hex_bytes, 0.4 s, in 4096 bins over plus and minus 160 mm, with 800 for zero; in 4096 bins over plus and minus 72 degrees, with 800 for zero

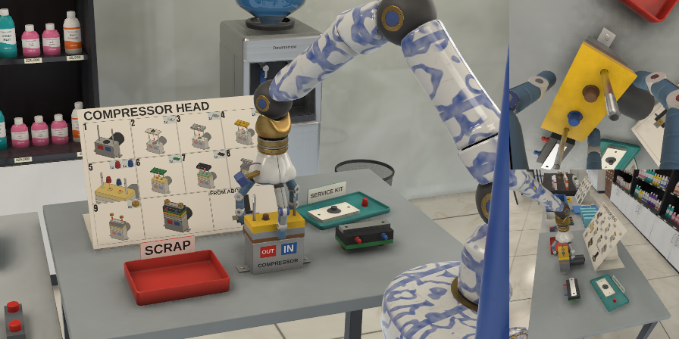R 39 702 1543, 1 100 1, -30 -1 95, 97, tips 0 -57 147, 49 28 147, -49 28 147. Base. Camera 797, 0 36 93, 100 -1 0

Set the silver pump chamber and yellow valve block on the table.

7F77FD80E80080080058080082D8017D67E580082A7E3800800800800
